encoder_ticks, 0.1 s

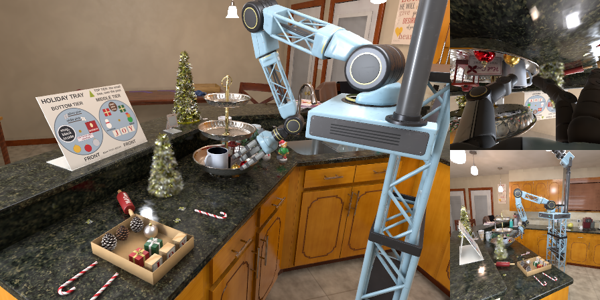R joints 13 66 -16 135 -39 -75 -84, 564 -120 149, 72 23 -65, -22 97 10, 28, tips 0 -27 176, 30 124 158, 0 25 178, -30 125 157. Torso joints 878. Base. Camera -94 1044 681, 52 -78 -35, -83 -56 1
2193,2803,1862,3589,1602,1198,1097,28,0,-27,176,30,124,158,0,25,178,-30,125,157,878,0,0,2048

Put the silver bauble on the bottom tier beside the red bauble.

2180,2793,1830,3621,1474,1180,1058,29,0,-27,176,30,126,156,0,25,177,-30,124,157,878,0,0,2048
